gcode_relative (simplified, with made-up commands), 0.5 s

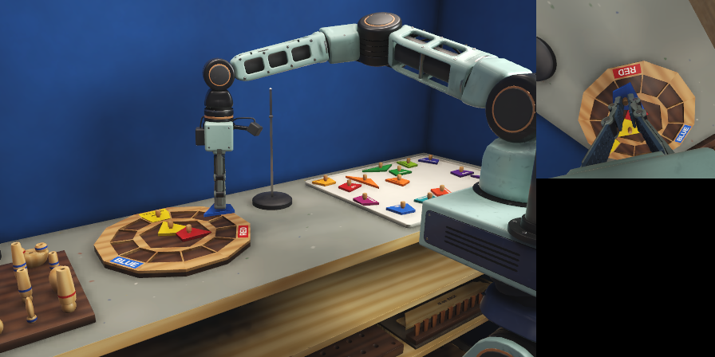R 536 317 93, 1 3 -100, -89 45 1, 11. Base. Camera -357 744 448, 81 -51 -30, -53 -85 -2

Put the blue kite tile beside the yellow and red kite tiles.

G91 G1 X19.7 Y109.0 Z-20.3 A0.1 B0.1 C12.4 S0.0
